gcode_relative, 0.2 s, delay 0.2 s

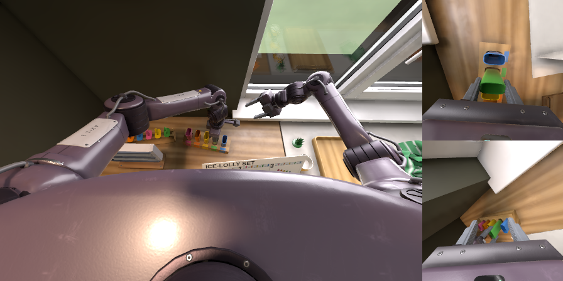R 548 -201 222, 15 61 -78, -52 -62 -59, 65. L 463 -25 129, 0 0 -100, -98 22 0, 49. Base. Head 0 66. Camera 117 -2 848, 40 0 -92, 0 -100 0

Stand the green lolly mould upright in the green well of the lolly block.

T2 G91 G1 X-0.5 Y0.5 Z-8.6 A0.0 B0.0 C0.0 S39.7
